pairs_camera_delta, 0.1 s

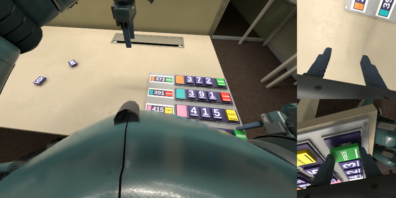R 350 138 391, -47 43 77, -11 84 -53, 48. L -76 -247 442, 0 53 85, -12 84 -53, 58. Base. Head -8 58. Camera 448, 0 -53 -85

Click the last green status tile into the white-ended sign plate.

R: position x=-1 y=+3 z=+6 rotation rx=+0.0 ry=+0.1 rz=+0.0 grip=-10 | L: position x=+0 y=+0 z=+0 | base forward=+0 left=+0 turn_left=+0.0
